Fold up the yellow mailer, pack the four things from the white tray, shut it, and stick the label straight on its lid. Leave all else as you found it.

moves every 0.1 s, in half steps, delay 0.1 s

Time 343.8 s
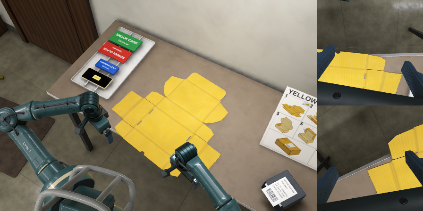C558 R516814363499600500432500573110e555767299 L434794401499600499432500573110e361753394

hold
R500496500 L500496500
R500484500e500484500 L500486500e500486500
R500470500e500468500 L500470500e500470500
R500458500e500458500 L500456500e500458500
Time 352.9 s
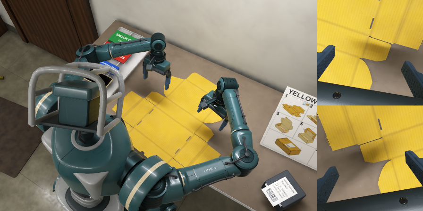C558 R544808425478597487430493571110e561754358 L486808474491597475418507557110e417764478

B506506502
hold
R500500498
hold
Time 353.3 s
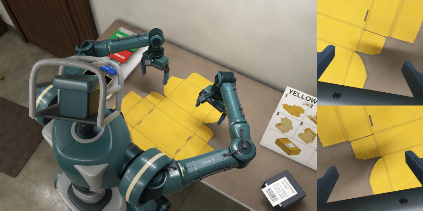C558 R543808428478597487429493570110e560754360 L485808477491597475418507557110e416764480

hold
hold
R500522498503502495500 L498522500505498497500
R501546494508506492490 L498546500512496493490
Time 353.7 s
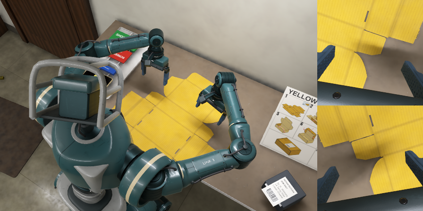C558 R543808428478597488429493570110e561754360 L485808477491597476418507557110e415764480

R500572490513508487500 L494572499517494490500
R502584490516510483481 L494584501519492488480
R500592490517510481500 L494594499522492487500
R500590490516510483500 L496592501522492487500
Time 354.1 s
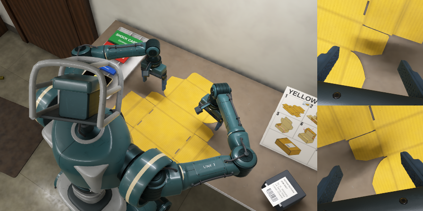C558 R544823426488599498433493574090e561762353 L484824477500599488416506554090e408772478

R500578490513508487500e499524477 L496580499517494490500
R501564494511506490500e497520487 L496562499512494491500
R501544496506504493500 L498544500
R500530498 L498532501
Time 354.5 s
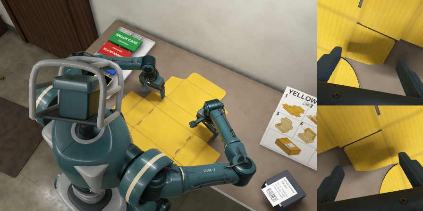C558 R544838425497600507436493577090e561766350 L484838476507600498414507551090e405777476

R502520500 L500520502502500500500
R502514500 L500514500
R500508500
hold
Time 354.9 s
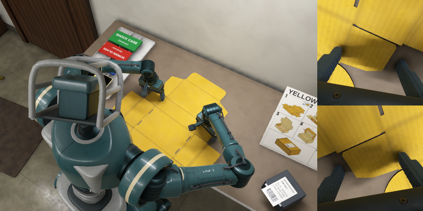C558 R544842424499600508437493577090e560768350 L483842476507600501414506551090e405778475

hold
R498504501 L502504499
R498500501 L505500497
R492500506 L508500494
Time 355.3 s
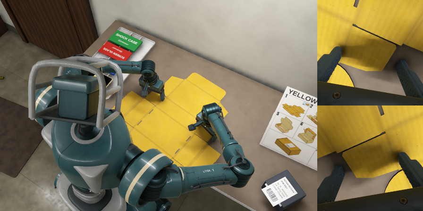C558 R544842425499600507437494577090e560768350 L483842476507600501414505551090e405778476

R488500509 L513500489
R485500511 L513500489
R489500510 L511500490496500499500
R495498505493498511500 L505498495486502505500
